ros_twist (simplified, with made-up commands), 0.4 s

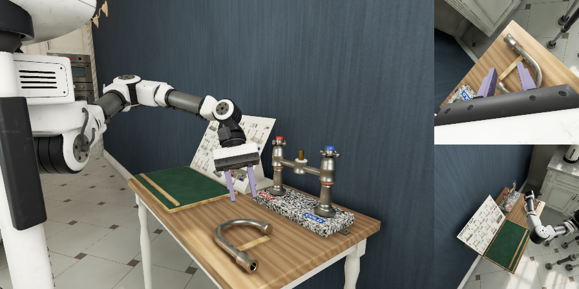R 506 -301 126, -37 -42 -83, -56 81 -17, 40. Base. Camera -14 -577 372, 81 55 -20, 56 -83 -1

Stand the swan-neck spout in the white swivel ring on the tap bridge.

twist: {linear: {x: -0.063, y: 0.018, z: -0.046}, angular: {x: 0.09, y: 0.20, z: 0.70}}
gripper: {position: 0.040}
cmd_vel: {linear: {x: 0.000, y: 0.000}, angular: {z: 0.000}}
